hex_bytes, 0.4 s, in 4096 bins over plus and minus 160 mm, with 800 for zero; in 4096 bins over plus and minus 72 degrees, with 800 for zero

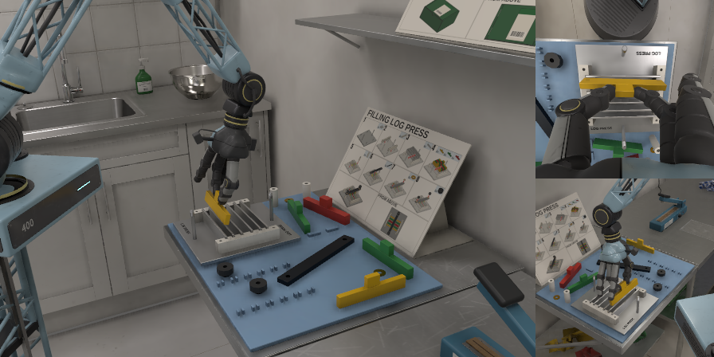R -146 550 1288, -27 96 -7, -37 -4 93, 26, tips 0 -26 175, 30 101 174, 0 23 178, -30 96 176. Camera 1489, -2 37 93, 100 4 0

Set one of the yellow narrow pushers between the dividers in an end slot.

7DC8028D680E8037D8ECE800800800800800800800800800800800800
